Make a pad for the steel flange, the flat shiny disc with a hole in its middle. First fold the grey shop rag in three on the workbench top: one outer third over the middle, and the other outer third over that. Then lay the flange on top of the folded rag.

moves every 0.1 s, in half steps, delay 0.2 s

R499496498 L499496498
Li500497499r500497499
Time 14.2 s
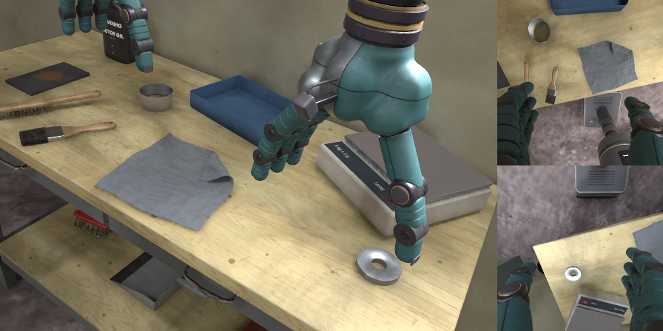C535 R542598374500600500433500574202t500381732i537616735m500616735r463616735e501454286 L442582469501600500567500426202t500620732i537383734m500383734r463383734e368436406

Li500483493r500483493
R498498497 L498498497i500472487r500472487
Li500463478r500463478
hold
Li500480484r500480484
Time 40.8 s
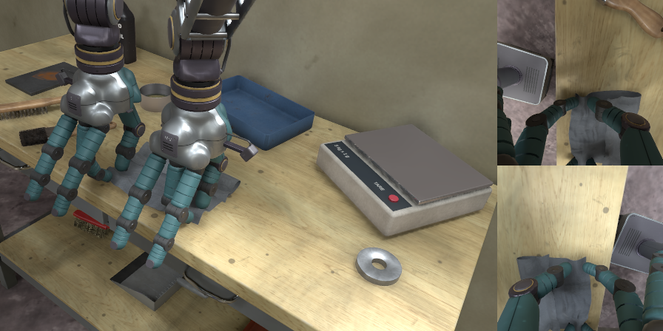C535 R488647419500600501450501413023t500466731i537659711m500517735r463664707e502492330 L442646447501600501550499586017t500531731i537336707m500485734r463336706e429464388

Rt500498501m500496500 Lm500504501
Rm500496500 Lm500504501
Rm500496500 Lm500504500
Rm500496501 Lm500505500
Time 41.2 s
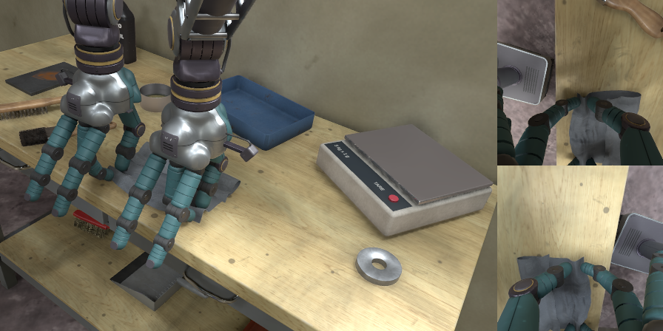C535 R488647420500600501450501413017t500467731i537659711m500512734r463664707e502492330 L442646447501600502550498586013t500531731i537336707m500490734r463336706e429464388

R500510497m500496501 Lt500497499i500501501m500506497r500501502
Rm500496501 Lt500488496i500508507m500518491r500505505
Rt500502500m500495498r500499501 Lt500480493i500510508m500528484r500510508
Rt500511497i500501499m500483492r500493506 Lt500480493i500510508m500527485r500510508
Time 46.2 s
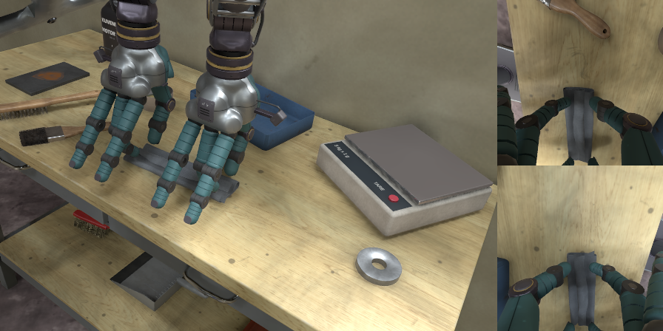C535 R501642443502600503450503413043t500463732i537662708m500534735r463664707e497503341 L456641469501600502550497586043t500537732i537340710m500466734r463337708e434473391

R497504500 L502502496508500497500
R498504497503500498500 L500502497503500498500
R500504497502500499500 L500504500
R500502500 L501502502
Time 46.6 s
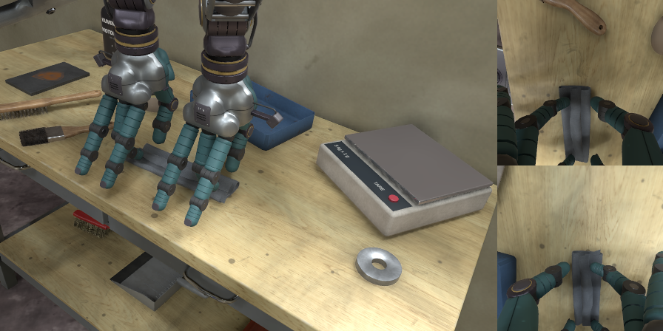C535 R501643446505600509450510414046t500461732i537662708m500536735r463664707e497501340 L458642469505600509550490586046t500538732i537340710m500464734r463337708e433471390

R502498503 L501498502
R502492503 L502492503
R502490503 L503490505
R503488505 L505486507
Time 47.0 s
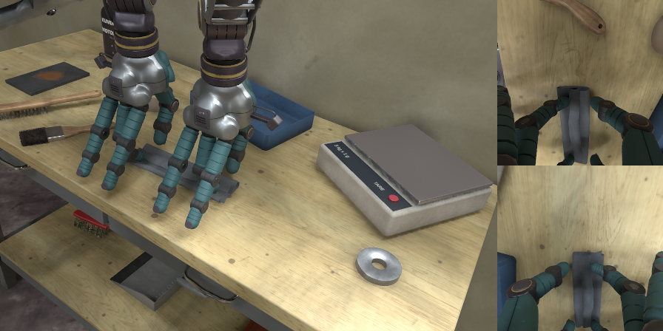C535 R502644446505599509450511414046t500461732i537662708m500536735r463664707e497501340 L458643470505599509550490586046t500538732i537340710m500464734r463337708e433472391

R505486507 L505486507
R505484507 L505484507
R504484509 L506484508
R505484511 L507484510
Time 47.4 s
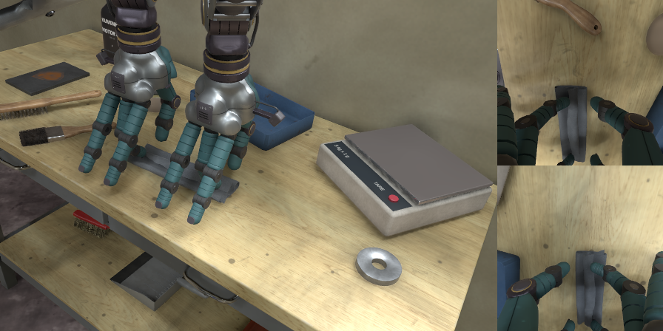C535 R503642448505599509450511414046t500461732i537662708m500536735r463664707e496502341 L459642472505599509550490586046t500538732i537340710m500464734r463337708e433472391

R508486514 L508486514
R509488516 L510488517
R511492519 L511492519
R512496521 L512496521
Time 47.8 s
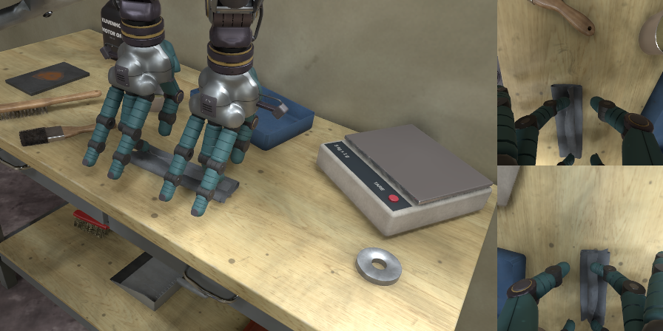C535 R504640451505599509450510414046t500461732i537662708m500536735r463664707e495503342 L461639474505599509550490586046t500538732i537340710m500464734r463337708e433472391

R512502521498500501500 L514502520498500501500
R514504520 L514504520
R513506518498500501500 L511506519498500501500
R510502515498500501500 L509502516497500502500
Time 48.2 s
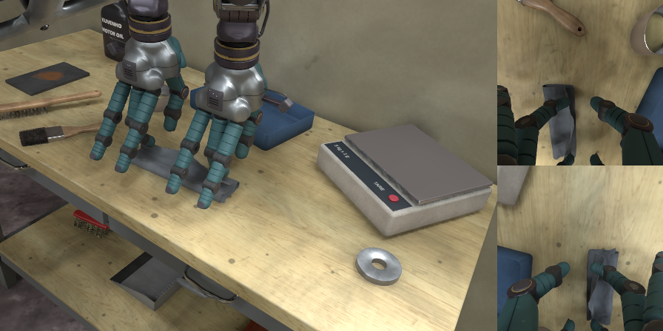C535 R506639455504600508450509414046t500461732i537662708m500536735r463664707e493507346 L463639479505600508550491586046t500538732i537340710m500464734r463337708e435476393

R506496513496500501500 L506496513
R505486511 L506486508498500501500
R502478506498500501500 L503478505497500502500
R503476500 L501476502
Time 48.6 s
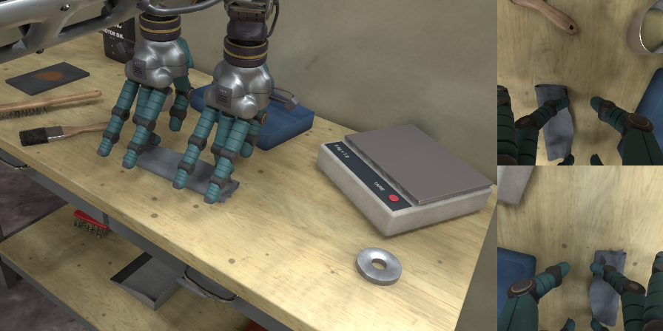C535 R509641459502600505450505413046t500461732i537662708m500536735r463664707e490514351 L466640483503600505550494586046t500538732i537340710m500464734r463337708e436481395

R500486497500500500500
hold
hold
hold
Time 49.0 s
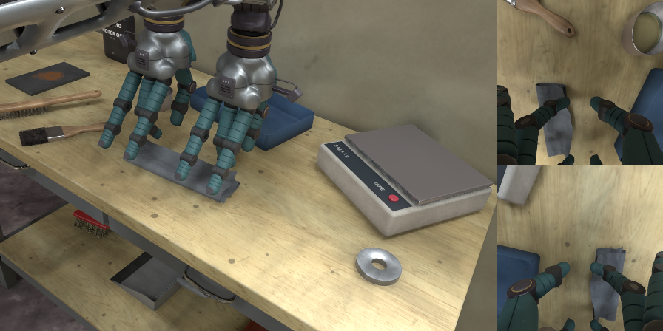C535 R510637460501600504450504413046t500461732i537662708m500536735r463664707e488515352 L466637484501600503550497586046t500538732i537340710m500464734r463337708e436482396

hold
R499494496
R501494494 L504496495
hold
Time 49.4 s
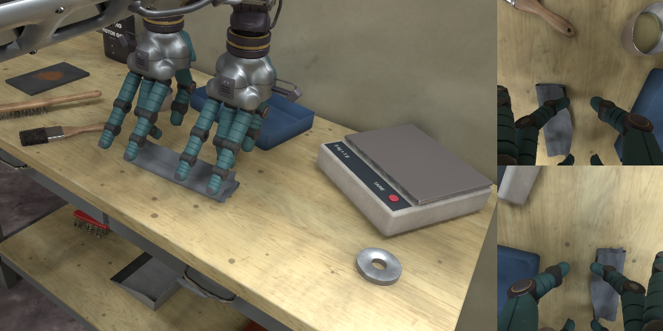C535 R510638460502600504450504413046t500461732i537662708m500536735r463664707e488515352 L466637484502600503550496586046t500538732i537340710m500464734r463337708e436482396

hold
hold
R501480494t500496500m500505500 L499490498
R504464492t500490500m500510500 L499484498
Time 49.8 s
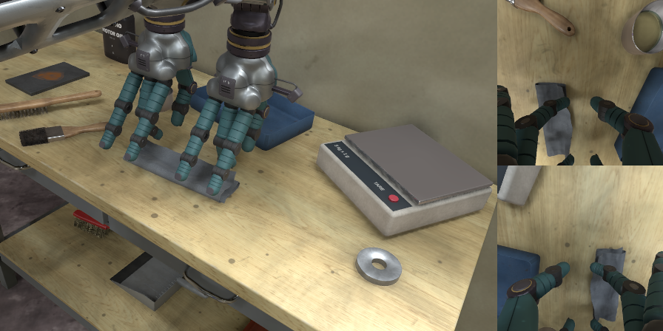C535 R510637460502600504450504413046t500461732i537662708m500536735r463664707e488515352 L466637484502600503550496586046t500538732i537340710m500464734r463337708e436482396

R513446484t500485499m500515499 L498476497
R521440471t500482499m500517499e519482482 L496474498
R537436459498502501500t500481500m500518500 L491470501
R551440444498504501500t500486500m500514500 L486470505
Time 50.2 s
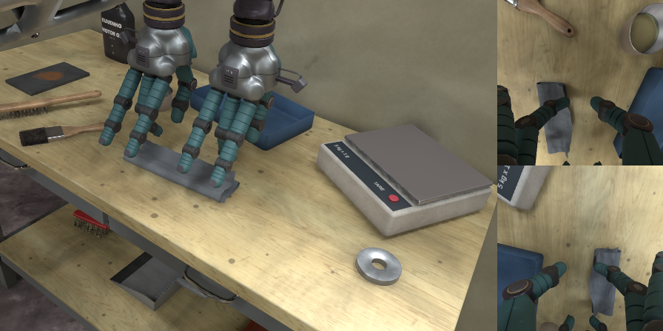C535 R511632459502600504450504413063t500453732i537662708m500544735r463664707e490510350 L466635484502600503550496586046t500538732i537340710m500464734r463337708e436480395

R560460436500512503500m500508500 L481468508
R569480427500520503500 L477466509
R571496423497526502500 L475464513
R570496426497528502500 L472464515
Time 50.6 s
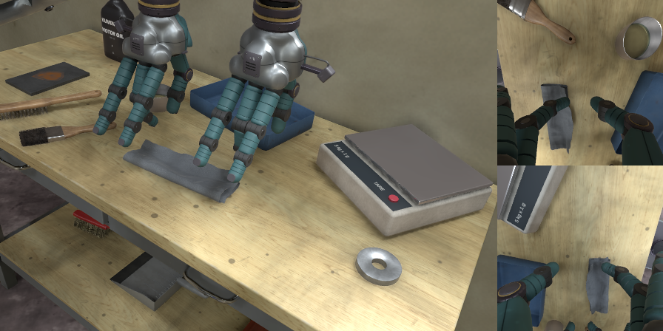C535 R523620447503600504445505417099t500435732i537662708m500563735r463664707e497500339 L463628486502600504550496586046t500538732i537340710m500464734r463337708e434477395

R570496426497528502500 L467464516
R570496426497526502500 L465462517
R570494426498526501500e531508461 L466462514
R569496427498526501500 L467462516
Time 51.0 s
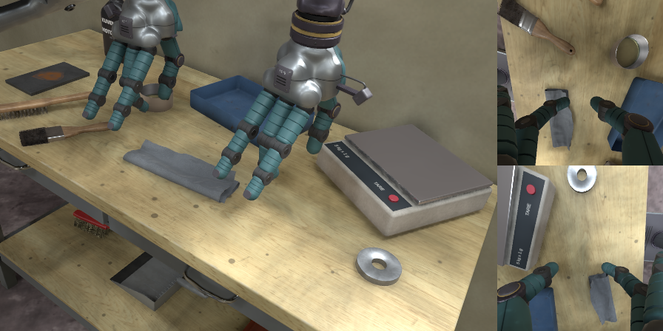C535 R538620431502600503429503430100t500435732i537662708m500563735r463664707e505496328 L457621490502600504550496586046t500538732i537340710m500464734r463337708e430472396

R570498426498526501500 L467462516
R570498426498526501500 L467464516
R570496426498526501500 L467464516
R570494426497526500500 L467464516
